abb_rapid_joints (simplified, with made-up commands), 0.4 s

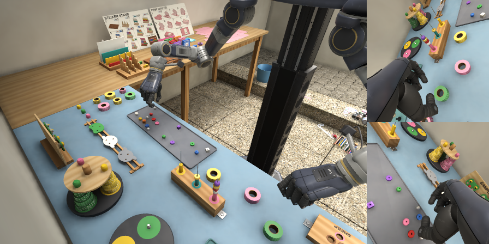R joints 84 38 -74 101 56 -73 -26, 463 -313 918, 3 2 -100, 89 45 3, 14, tips 17 26 106, 17 68 108, 7 43 74, -9 40 66, -21 39 59. L joints 76 51 -70 89 78 -78 -47, 473 320 943, 2 -2 -100, -66 75 -3, 13, tips 18 -27 107, 17 -67 108, 7 -44 74, -10 -40 66, -21 -39 59. Torso joints 630. Base. Camera 907 356 1444, -53 -58 -62, -74 67 0
T_ROB_R: MoveAbsJ [83.6,38.2,-73.5,100.6,55.8,-73.3,-26.3], v10, fine, tool0;
T_ROB_R: g_MoveTo 14.3;
T_ROB_R: Set_thumb [17.0,26.4,106.4];
T_ROB_R: Set_index [17.4,68.1,107.7];
T_ROB_R: Set_middle [6.6,43.4,74.2];
T_ROB_R: Set_ring [-9.5,40.0,65.6];
T_ROB_R: Set_little [-21.4,39.3,59.5];
T_ROB_L: MoveAbsJ [76.2,51.3,-70.3,89.2,77.7,-78.2,-46.9], v10, fine, tool0;
T_ROB_L: g_MoveTo 13.3;
T_ROB_L: Set_thumb [17.8,-26.8,106.7];
T_ROB_L: Set_index [17.3,-66.7,108.3];
T_ROB_L: Set_middle [6.6,-43.6,74.1];
T_ROB_L: Set_ring [-9.7,-40.4,65.8];
T_ROB_L: Set_little [-21.1,-39.0,59.5];
Set_torso [630.5];
Set_base [0.0,0.0,0.0];

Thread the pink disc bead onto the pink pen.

T_ROB_R: MoveAbsJ [88.5,31.7,-79.5,92.4,53.4,-65.1,-36.4], v200, fine, tool0;
T_ROB_R: g_MoveTo 14.8;
T_ROB_R: Set_thumb [17.0,26.5,106.4];
T_ROB_R: Set_index [17.4,68.3,107.6];
T_ROB_R: Set_middle [6.6,43.4,74.3];
T_ROB_R: Set_ring [-9.5,39.9,65.6];
T_ROB_R: Set_little [-21.2,39.4,59.5];
T_ROB_L: g_MoveTo 13.7;
T_ROB_L: Set_thumb [17.7,-27.0,107.4];
T_ROB_L: Set_index [17.7,-66.5,108.3];
T_ROB_L: Set_middle [6.6,-43.6,74.3];
T_ROB_L: Set_little [-20.9,-38.9,59.5];
Set_base [0.0,-0.1,0.0];
